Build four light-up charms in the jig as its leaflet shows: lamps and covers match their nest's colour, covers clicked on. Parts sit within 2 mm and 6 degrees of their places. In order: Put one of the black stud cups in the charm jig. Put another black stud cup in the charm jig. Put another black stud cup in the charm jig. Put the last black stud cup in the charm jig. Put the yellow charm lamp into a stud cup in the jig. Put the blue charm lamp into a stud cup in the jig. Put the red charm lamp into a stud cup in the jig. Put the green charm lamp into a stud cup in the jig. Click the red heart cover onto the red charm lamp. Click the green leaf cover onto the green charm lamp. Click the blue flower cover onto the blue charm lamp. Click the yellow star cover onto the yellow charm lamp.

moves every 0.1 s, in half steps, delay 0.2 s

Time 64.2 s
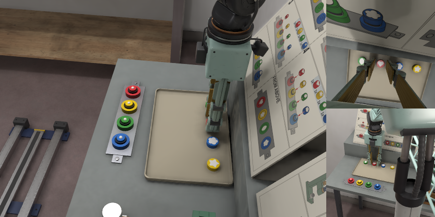C544 R539646399500600500494500400041e454494351

hold
hold
hold
hold
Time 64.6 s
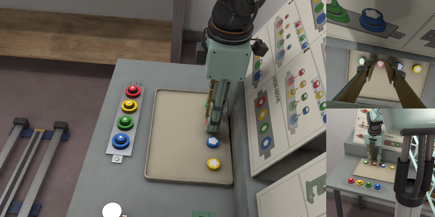C544 R539646399500600500494500400034e454495351

hold
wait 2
R500480500
R497462501
R484452508
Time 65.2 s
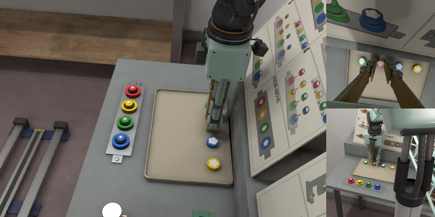C544 R539646399500600500494500400028e454495351

R471462518
R449474528497502501500
R432482537
R419490544
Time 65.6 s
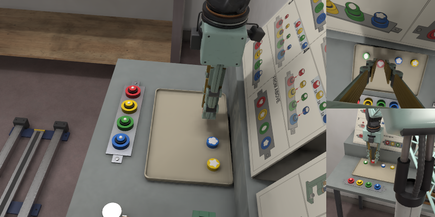C544 R535637401501600501494501400028e450488351

R413494548
R409498551501502503500
R409500551
R410500549
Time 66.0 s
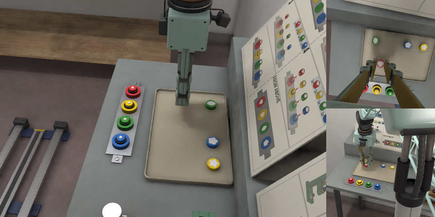C544 R517636410501600500493500400028e441479357

R413502548
R420502545498502504500
R432504537
R447510528
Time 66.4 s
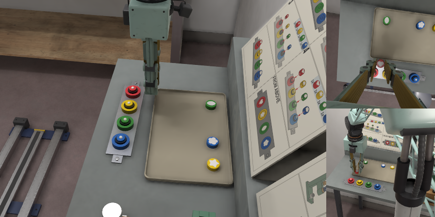C544 R498636420501600500492500400028e431472364

R464510519
R479510513
R489510506
R497506503
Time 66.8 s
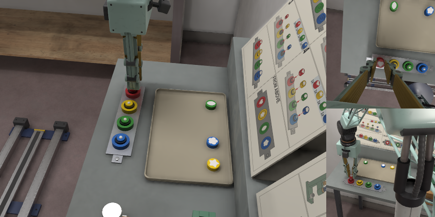C544 R488637425500600499491499400028e425470369

R499504502502500501500
hold
hold
R501506498
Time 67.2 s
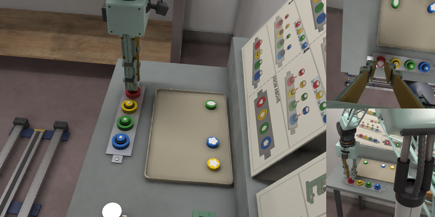C544 R487639426500600500491500400028e425471370

R501514498
R500518500
R500514500
R500510500
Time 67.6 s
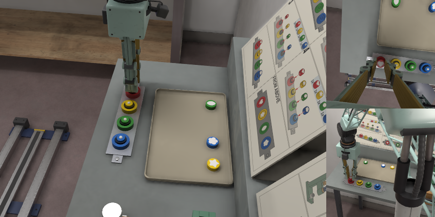C544 R487641426500600500491500400028e426472370

R500512500
R500516500
R500520500
R500520500
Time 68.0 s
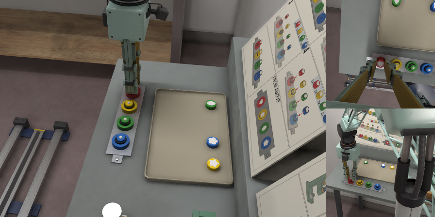C544 R487642426500600500491500400028e426473371

hold
R500512500
R500508500500500500513
hold
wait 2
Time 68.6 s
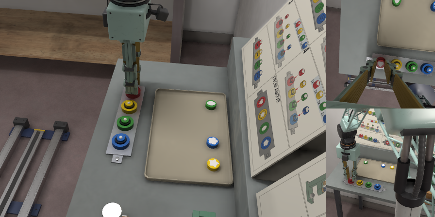C544 R487642426500600500491500400028e426473371

R500500500
hold
hold
hold
